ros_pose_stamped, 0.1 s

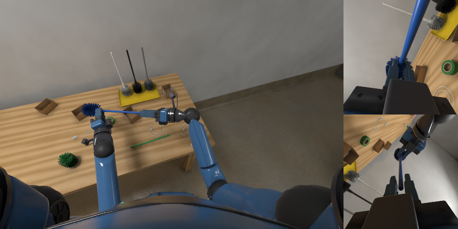R 481 131 1111, 17 97 -14, -69 22 69, 20. L 513 362 1076, 92 39 -8, -3 -13 -99, 14. Base. Head 0 55. Camera 103 0 1641, 57 0 -82, 0 -100 0
right_pose: {position: {x: 0.4814, y: 0.1308, z: 1.1109}, orientation: {x: -0.234, y: 0.719, z: 0.577, w: 0.308}}
right_gripper: {position: 0.0198}
left_pose: {position: {x: 0.5128, y: 0.3623, z: 1.0763}, orientation: {x: -0.634, y: 0.371, z: -0.407, w: 0.543}}
left_gripper: {position: 0.0145}
base: {forward: 0.0000, left: 0.0000, turn_left: 0.000}
head: {pan: -0.002, tilt: 0.960}

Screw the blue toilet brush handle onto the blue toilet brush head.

right_pose: {position: {x: 0.4817, y: 0.1309, z: 1.1112}, orientation: {x: -0.344, y: 0.673, z: 0.523, w: 0.393}}
left_pose: {position: {x: 0.5127, y: 0.3623, z: 1.0766}, orientation: {x: -0.633, y: 0.371, z: -0.407, w: 0.543}}
left_gripper: {position: 0.0000}
base: {forward: 0.0001, left: -0.0001, turn_left: 0.000}
head: {pan: -0.003, tilt: 0.960}
